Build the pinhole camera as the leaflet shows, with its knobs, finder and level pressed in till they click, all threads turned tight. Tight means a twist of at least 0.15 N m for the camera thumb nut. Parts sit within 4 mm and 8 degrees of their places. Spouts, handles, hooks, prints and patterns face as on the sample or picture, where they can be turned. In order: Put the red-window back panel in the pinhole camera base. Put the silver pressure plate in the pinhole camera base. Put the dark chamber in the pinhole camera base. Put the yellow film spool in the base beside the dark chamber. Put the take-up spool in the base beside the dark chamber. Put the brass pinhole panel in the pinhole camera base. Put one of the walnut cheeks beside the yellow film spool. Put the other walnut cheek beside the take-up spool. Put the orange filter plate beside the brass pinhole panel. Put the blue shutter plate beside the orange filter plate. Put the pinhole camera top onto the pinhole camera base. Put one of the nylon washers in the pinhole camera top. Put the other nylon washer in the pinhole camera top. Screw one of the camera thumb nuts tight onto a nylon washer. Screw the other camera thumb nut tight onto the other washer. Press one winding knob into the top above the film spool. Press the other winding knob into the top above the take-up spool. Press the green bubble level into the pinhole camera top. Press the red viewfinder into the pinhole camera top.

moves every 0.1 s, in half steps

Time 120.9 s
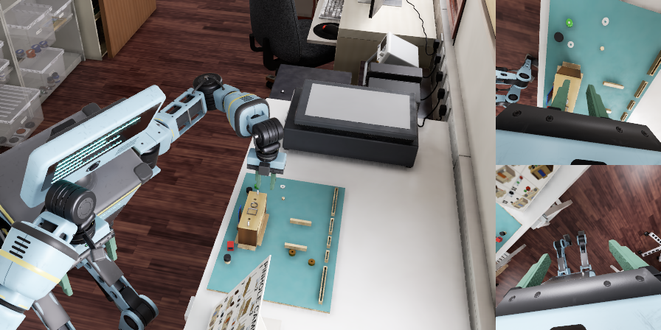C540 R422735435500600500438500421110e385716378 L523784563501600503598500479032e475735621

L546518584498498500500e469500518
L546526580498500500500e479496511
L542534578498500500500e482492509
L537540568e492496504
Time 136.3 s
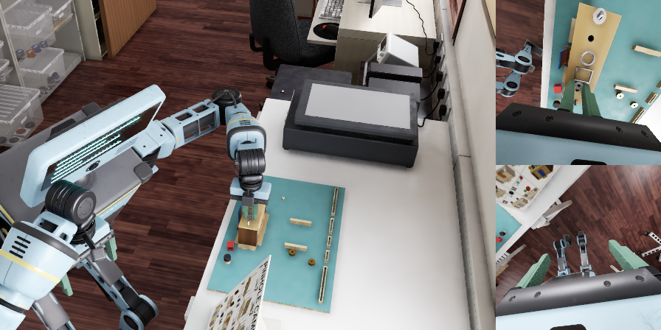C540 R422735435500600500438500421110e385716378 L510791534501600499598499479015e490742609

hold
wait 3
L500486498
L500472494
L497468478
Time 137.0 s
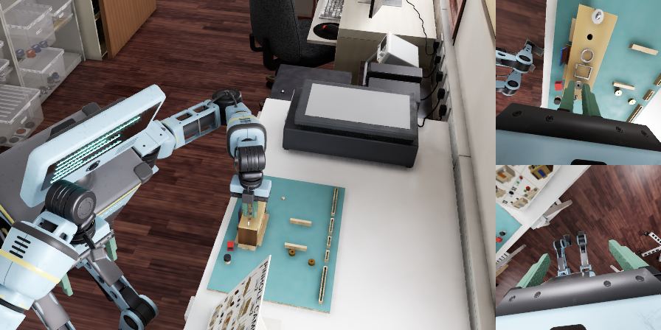C540 R422735435500600500438500421110e385716378 L510787533501600499598499479015e491742608

L494474464
L494482462
L494492468
L495502482
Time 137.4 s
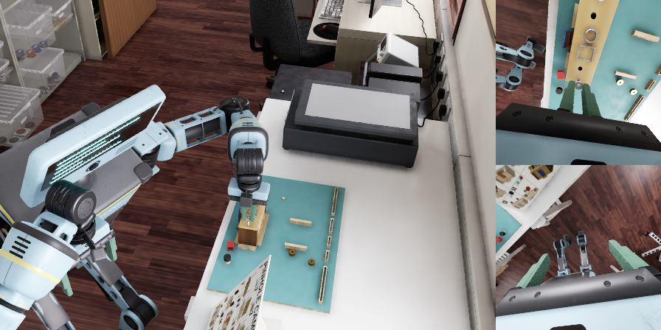C540 R422735435500600500438500421110e385716378 L508784526500600499598499479015e497745601

L498508494
L500508500
hold
hold
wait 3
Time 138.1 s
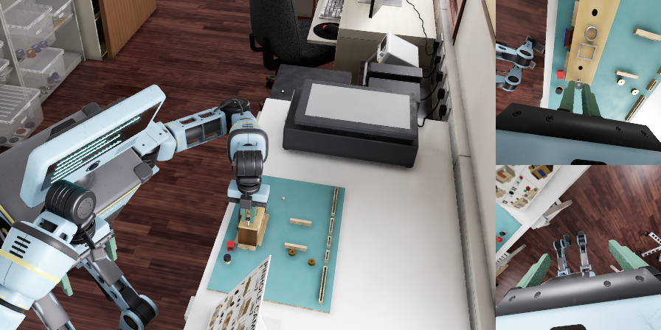C540 R422735435500600500438500421110e385716378 L508785525500600499598499479015e497745601

L500502500502500500500
L500506500
L500510500
L500510500
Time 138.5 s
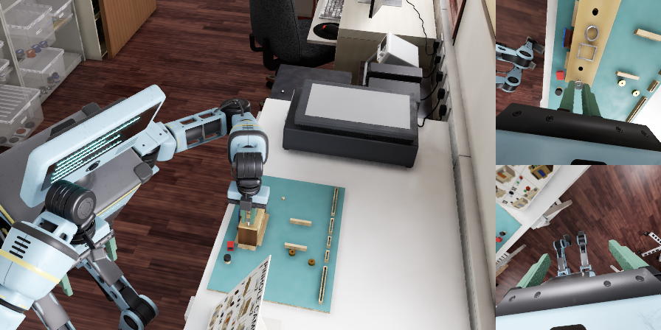C540 R422735435500600500438500421110e385716378 L508787526500600500598500479015e498745600

L500510500
L500510500
L500510500
L500510500
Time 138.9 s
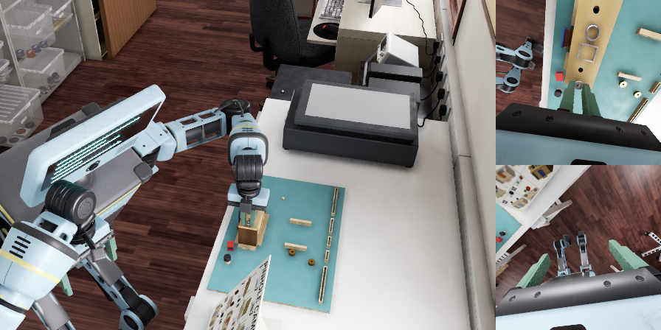C540 R422735435500600500438500421110e385716378 L508789525500600500598500479015e497746601

L500510500
L500510500
L500510500
L500508500
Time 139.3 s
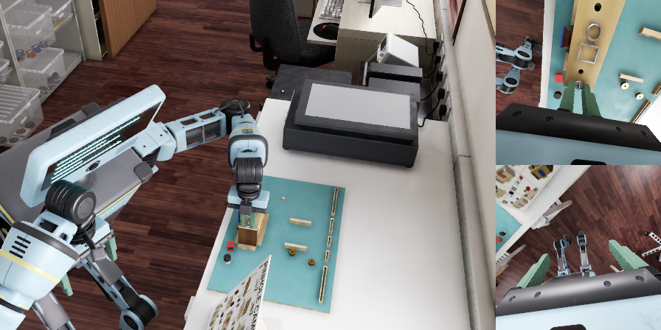C540 R422735435500600500438500421110e385716378 L508791525500600500598500479015e497746601

hold
L500502500
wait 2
L500502500500500500510
L500502500500500500508
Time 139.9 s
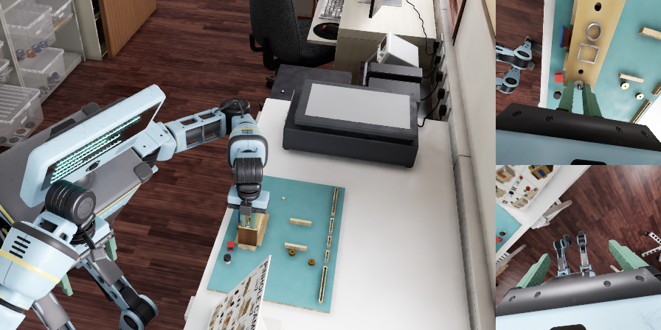C540 R422735435500600500438500421110e385716378 L508791525501600500598500479023e497746601

hold
hold
L500492500
L502474500500498500500
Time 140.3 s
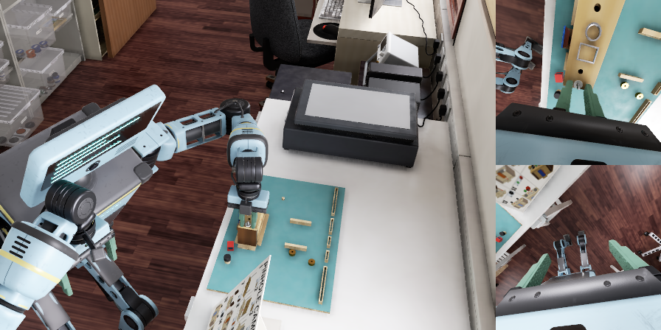C540 R422735435500600500438500421110e385716378 L508790526500600500598500479023e497746601

L506464496500486500500
L512468495500468500500
L518480495500456500513
L520490495500450500500
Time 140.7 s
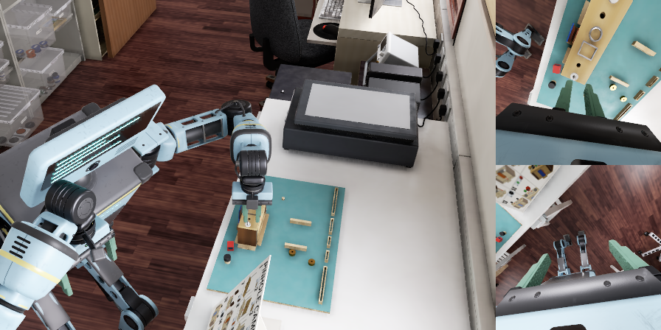C540 R422735435500600500438500421110e385716378 L511784525500600500600500504031e499746599

L520496495500446500500e507496490
L522500495500440500500
L526504493500432500500
L530510492500422500500
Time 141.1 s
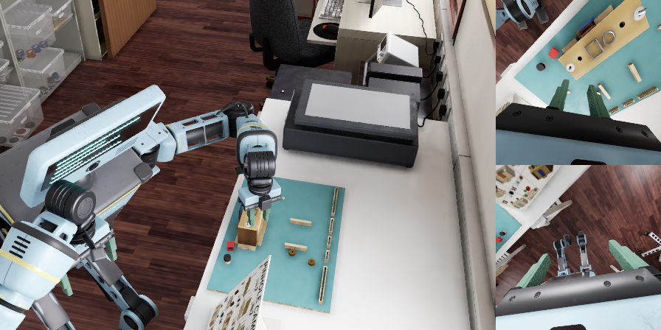C540 R422735435500600500438500421110e385716378 L517784523500600500586500550036e500746597

L535512490500412498500
L535516490500408498500
L535518490500406500500
L536520492500406500500e509502484
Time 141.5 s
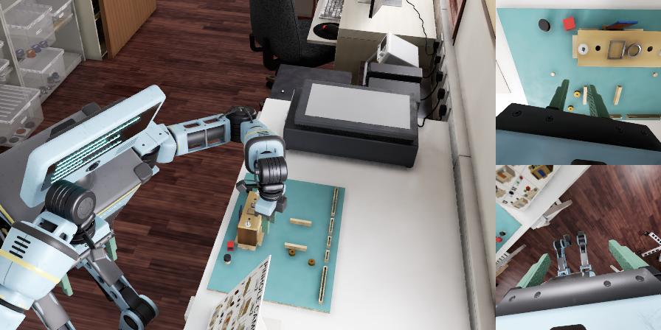C540 R422735435500600500438500421110e385716378 L524788521499600500534500594036e502748594

L537520490500406498500
L537522490500406498500
L534526492500406500500
L534526492500406500500
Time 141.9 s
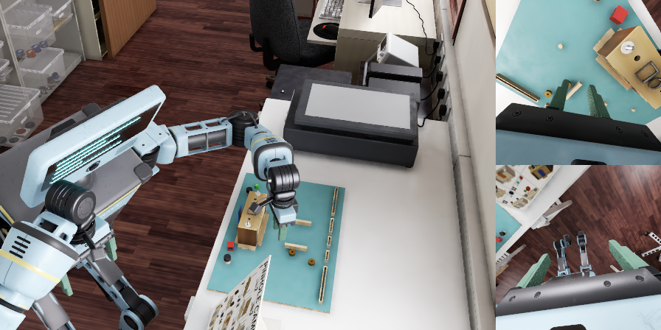C540 R422735435500600500438500421110e385716378 L532793519500600500465500594036e504750590

L533526490500412500500
L530526492500420498500
L526524493500428498500
L522522493500438500500
